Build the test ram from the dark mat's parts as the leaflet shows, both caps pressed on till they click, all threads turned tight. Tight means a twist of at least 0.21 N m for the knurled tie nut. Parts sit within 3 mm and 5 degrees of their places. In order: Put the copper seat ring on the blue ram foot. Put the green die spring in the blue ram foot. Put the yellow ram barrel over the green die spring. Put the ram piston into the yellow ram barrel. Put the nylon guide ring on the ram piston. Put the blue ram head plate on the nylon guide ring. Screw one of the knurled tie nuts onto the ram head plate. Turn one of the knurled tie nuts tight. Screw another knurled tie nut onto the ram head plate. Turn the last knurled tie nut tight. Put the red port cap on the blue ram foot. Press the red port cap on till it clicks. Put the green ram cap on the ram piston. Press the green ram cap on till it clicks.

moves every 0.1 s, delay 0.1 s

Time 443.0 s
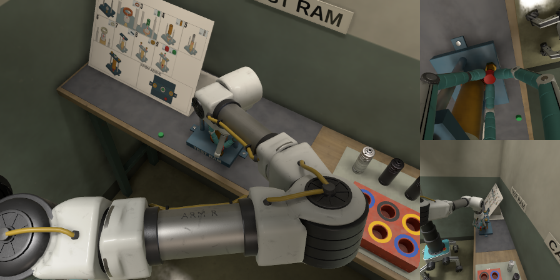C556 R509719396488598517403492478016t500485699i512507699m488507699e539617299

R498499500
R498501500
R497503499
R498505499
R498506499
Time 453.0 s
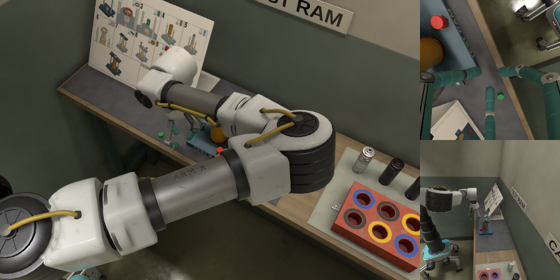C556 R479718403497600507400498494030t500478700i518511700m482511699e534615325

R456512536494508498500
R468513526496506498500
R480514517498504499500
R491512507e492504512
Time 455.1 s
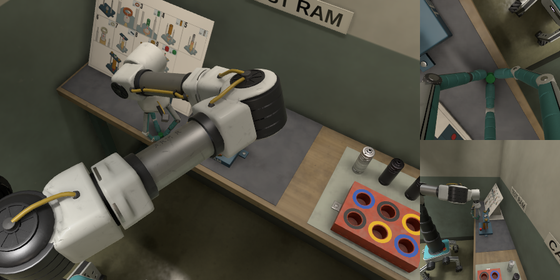C556 R465732415500600501400500504015t500487700i512507699m488507699e520621352

R499494499
R499483499
R499467499e504483494
R498452499m509495497
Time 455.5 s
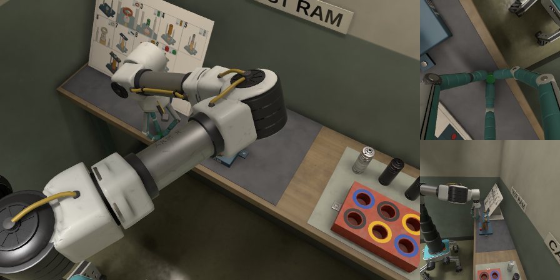C556 R465731415500600501400500504012t500489699i511506699m489507699e520621351

R499441499
R501436499e506468486
R508436497e506469484
R516437496e508470479
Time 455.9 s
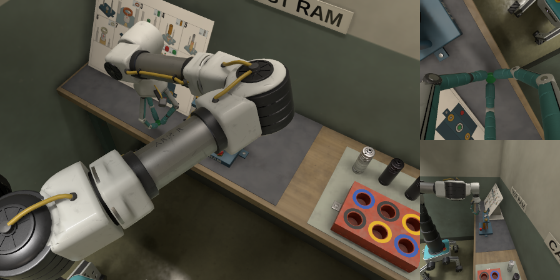C556 R465714415500600501400500504012t500489699i511506699m489507699e521612348

R526442495
R537449494
R546458493
R553467492
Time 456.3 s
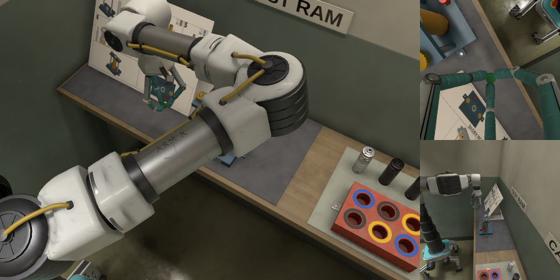C556 R473694414500600501400500504012t500489699i511506699m489507699e525603340

R557474492i490496497e515498465
R560480491e514501466
R558484492e512502469
R554490492e510505474
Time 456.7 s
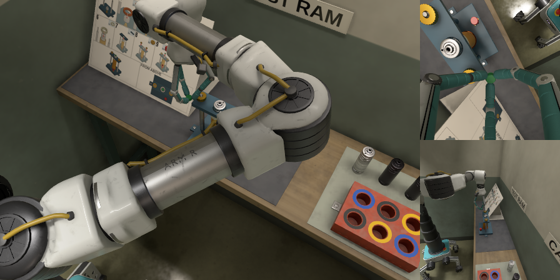C556 R491685412500600501400500504012t500489699i511507699m489507699e530602328

R542497494
R527505496
R513508498
R504507499
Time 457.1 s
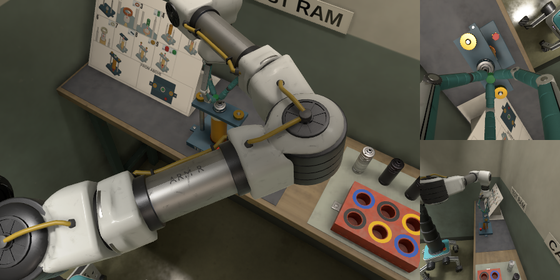C556 R507683410500600501400500504012t500489699i511507699m489507699e533604321

hold
hold
hold
hold
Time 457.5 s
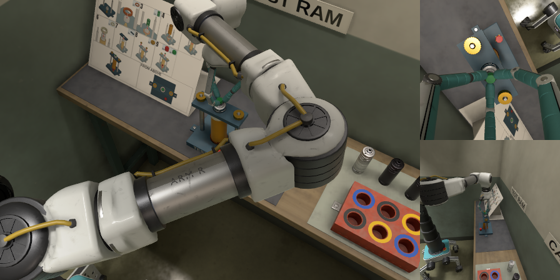C556 R509685410500600501400500504012t500489699i511507699m489507699e533605321

R499500499
R500502499i491494496m510496496
R500505498
R500506499
R499506499
R499506499m508494497
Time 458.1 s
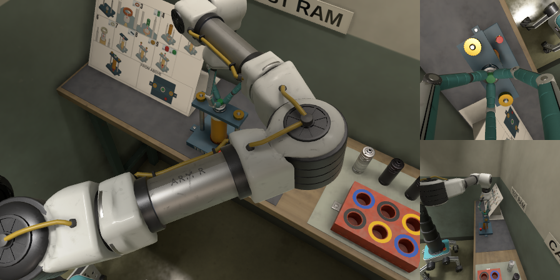C556 R509687409500600501400500504012t500489699i512506699m490508698e534605321

R498506499
R499499499i489496496
hold
hold
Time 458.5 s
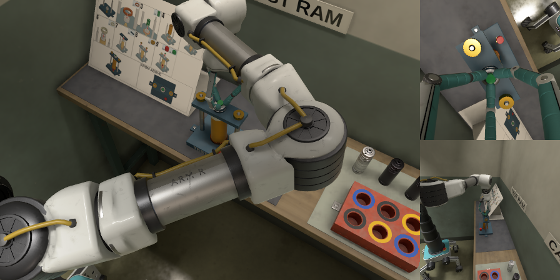C556 R509688409501600501400501504012t500489699i512506699m490507698e534606321

hold
R498498499
hold
hold
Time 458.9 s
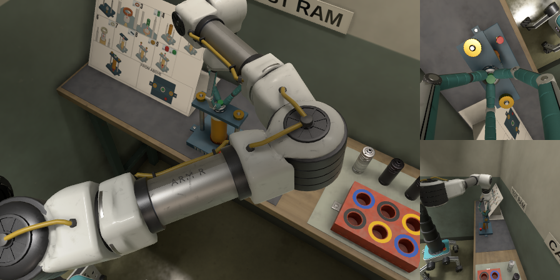C556 R509688409500600501400500504012t500489699i512506699m489507698e534606321

R498495499
R498491499
R498490500
R499492499
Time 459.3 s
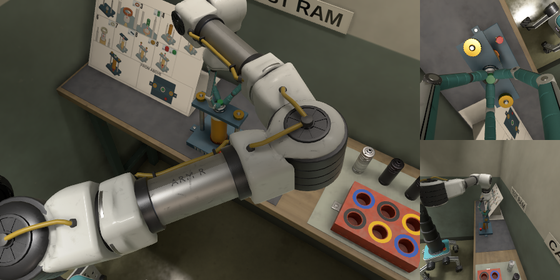C556 R509687409500600501400500504012t500489699i511506698m489507699e534606321

hold
R499498499
hold
hold
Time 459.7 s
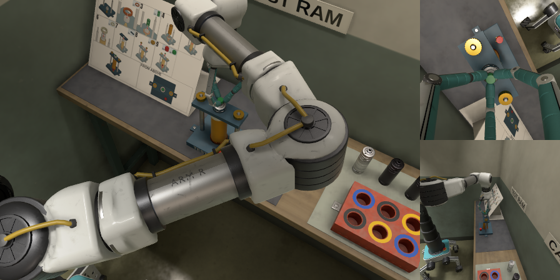C556 R509685409500600501400500504012t500489699i511506698m489507699e534605321

R498499500
R498501501
R498503501499500500500
R498504501
R498505501
R498504500
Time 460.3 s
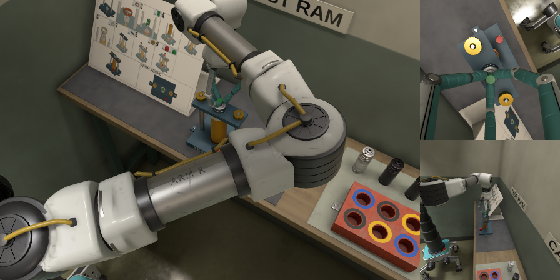C556 R509687410500600500400500504012t500489699i511506698m489507699e533605322

R498505500
R499504499
R499505499
R499505499
